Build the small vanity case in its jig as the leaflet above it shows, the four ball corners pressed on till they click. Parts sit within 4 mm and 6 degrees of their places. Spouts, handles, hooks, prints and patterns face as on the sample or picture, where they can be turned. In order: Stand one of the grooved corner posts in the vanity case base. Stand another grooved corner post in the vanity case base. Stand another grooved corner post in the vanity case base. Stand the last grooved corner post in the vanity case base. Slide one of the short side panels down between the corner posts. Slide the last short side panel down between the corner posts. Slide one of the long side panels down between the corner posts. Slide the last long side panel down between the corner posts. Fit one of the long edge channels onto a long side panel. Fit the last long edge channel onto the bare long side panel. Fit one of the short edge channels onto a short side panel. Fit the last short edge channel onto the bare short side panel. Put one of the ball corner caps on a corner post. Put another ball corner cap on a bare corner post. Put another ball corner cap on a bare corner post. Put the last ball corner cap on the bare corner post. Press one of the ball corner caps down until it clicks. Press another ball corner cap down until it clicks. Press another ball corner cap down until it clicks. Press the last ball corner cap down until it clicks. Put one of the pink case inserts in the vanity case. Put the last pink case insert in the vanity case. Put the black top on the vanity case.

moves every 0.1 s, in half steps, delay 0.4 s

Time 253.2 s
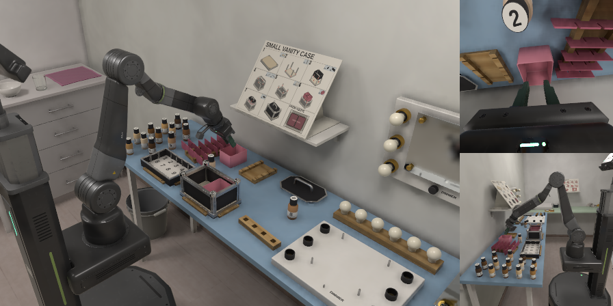C530 R502702623540585533436500577030e416599561

R507514507
R515528513
R514538512
R509540508501498498500
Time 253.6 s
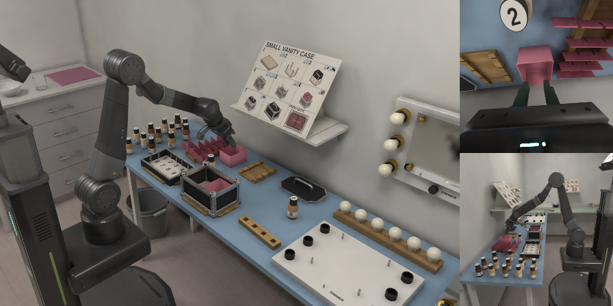C530 R502703624540585534436500577030e417599562

R502538504
R500532500
R498516499
hold
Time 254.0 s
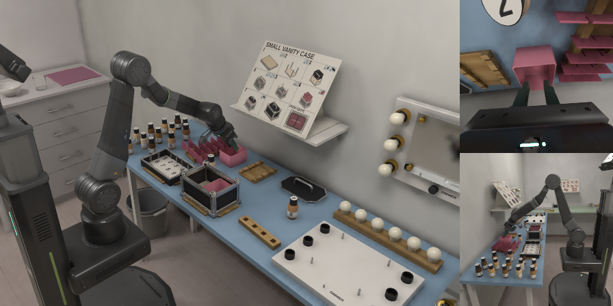C530 R505709626540585534436500577030e420602566

R498498499
hold
R498498499500500500526
hold
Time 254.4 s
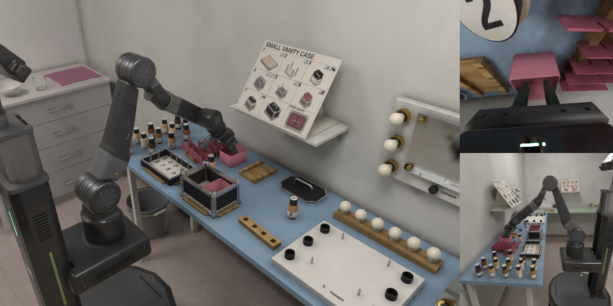C530 R505715626540585534435500576030e424604569

hold
hold
hold
hold
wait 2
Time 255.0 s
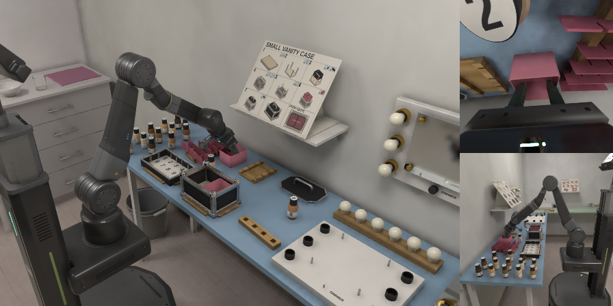C530 R505715626540585534435500576042e423604569

hold
hold
R500498497
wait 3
R498480499
R497460498
R490446490
R481442482
R467430470
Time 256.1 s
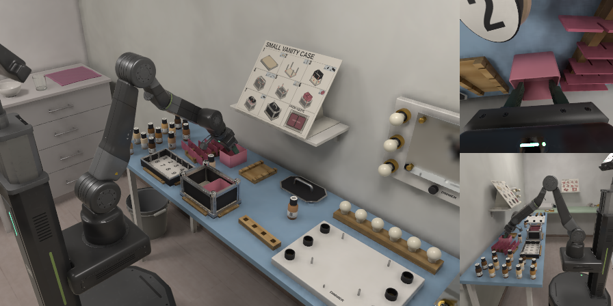C530 R505715626540585534435500576052e423604569

R456420458
R448418445
R448426435
R453440421
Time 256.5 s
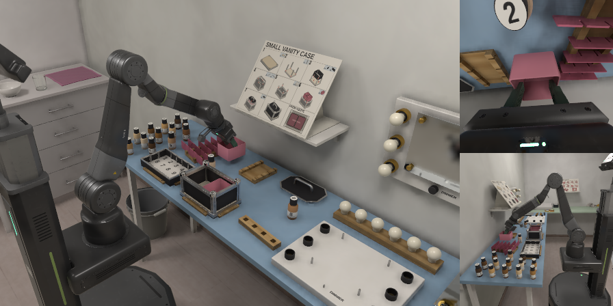C530 R503706624540585534435500576052e418600563

R458458407500498500500
R462478398
R464492394500496500500
R466498391
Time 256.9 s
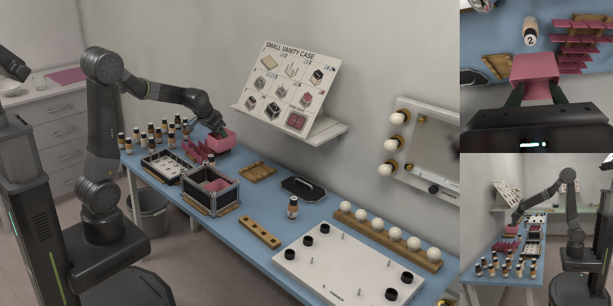C530 R493689614540585534435500576052e404593548

R468500392498496499500
R470502396
R473504406499498502500
R479506429499498502500
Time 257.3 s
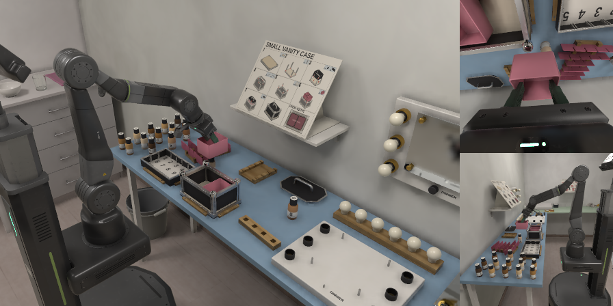C530 R484684590540585536434500575052e390591533

R488510455
R496508478
R500502493
hold
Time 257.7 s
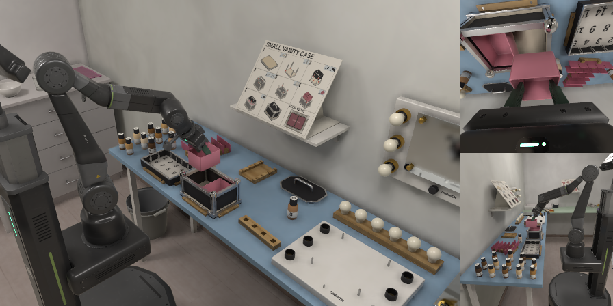C530 R478684569539585536432500573052e377592525

hold
R500516500
R500534500
R500546500
R500550500
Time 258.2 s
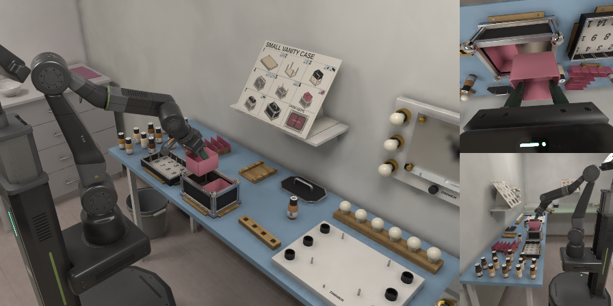C530 R476685565539585536432500573052e374592525

R500552500
R500552500
R498552499
R498550499
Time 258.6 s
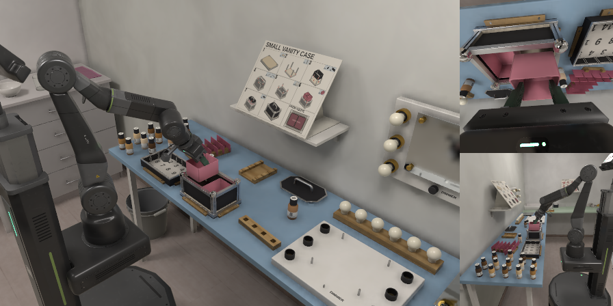C530 R477692565539585536432500573052e378592527

R497544500
R499536502
R500520500
hold
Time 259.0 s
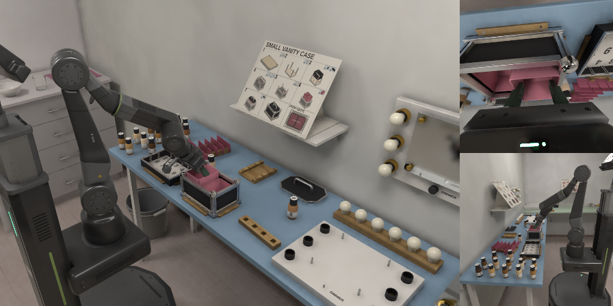C530 R477705565539585536432500573052e386591531

hold
hold
hold
hold
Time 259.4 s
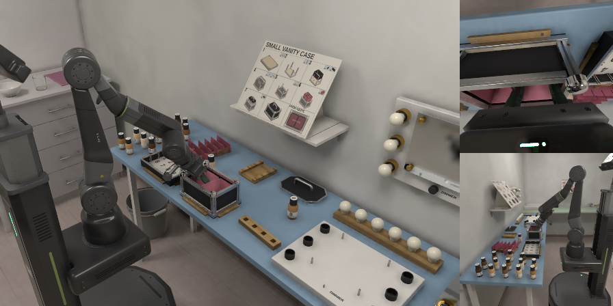C530 R477711565539585536432500573052e393591534

R499500502
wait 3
R499500502500500500490
R500500500500500500490
R500500500500500500490
hold
hold
R500500500500500500488
hold
hold
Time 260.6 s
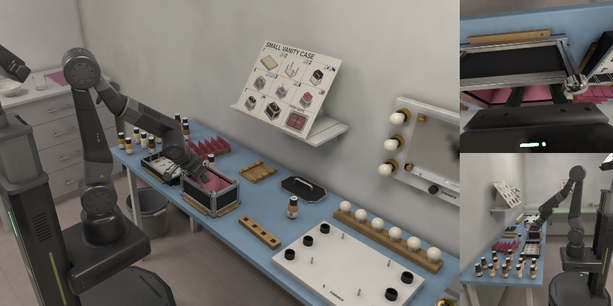C530 R477711565539585536432500573051e393591534

hold
hold
R499482502
R499464502
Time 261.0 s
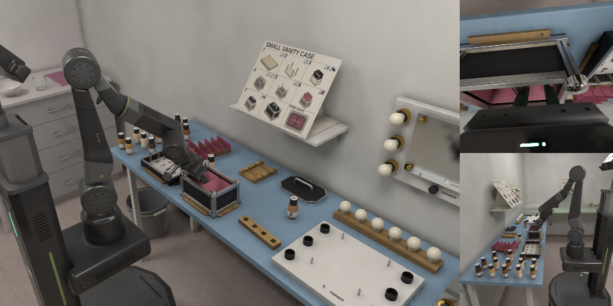C530 R477711565539585536432500573030e393591534

R498446499
R498438499
R500444500
R500460500
R502480501
hold
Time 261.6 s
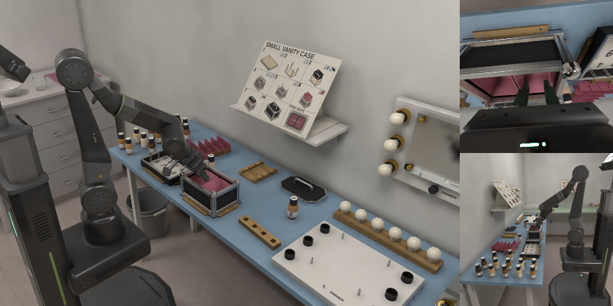C530 R477706565539585536432500573030e387591531

hold
hold
R509496497500512500500
R522492493500526503500
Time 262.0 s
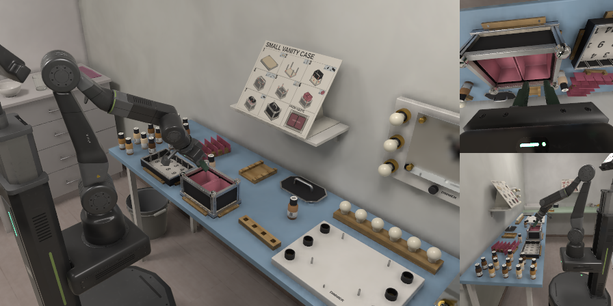C530 R477695565539585536432500573030e380591528

R536488491499538504500
R547486489498548506500
R554488489498556506500
R557490488500560507500
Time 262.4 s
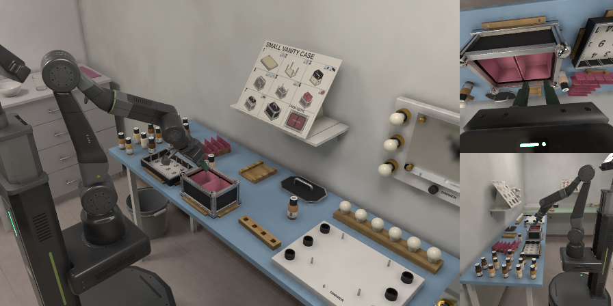C530 R477695565539585536433500574030e380591528

R560492491501560506500
R563494493501562506500
R570498498503562507500
R577504502502560504500
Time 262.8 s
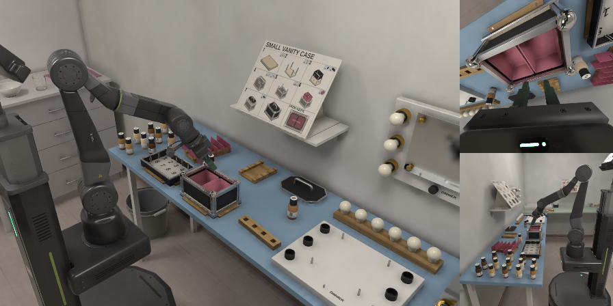C530 R487693562545587520463498593030e386591530

R592510508499546487500
R606516515496530471500
R609522522495520465500
R607530528495516465500
